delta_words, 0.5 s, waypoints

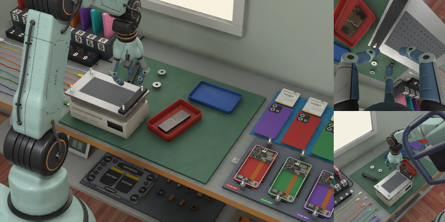R -132 1062 1359, 1 100 0, -89 0 46, 48, tips 0 -31 146, 28 16 147, -28 16 147. Base. Camera 1222, -1 66 75, 100 2 0

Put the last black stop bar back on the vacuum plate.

R left 8 down 8 away 125 ccw 9 close 1t500500500i500500500m501500500 B500500500
